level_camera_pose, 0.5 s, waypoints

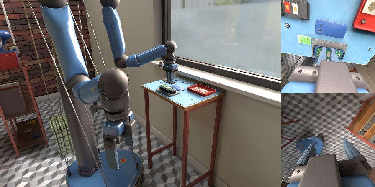R -78 384 452, 0 100 0, -38 0 -93, 94. L 171 428 1183, 0 100 0, 52 0 -85, 17. Base. Camera 495, -2 39 92, 100 6 0
R481596363500600500462500407094 L543607546500600500552500415017 B500500500

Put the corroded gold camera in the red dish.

L532609548500600500552500415017
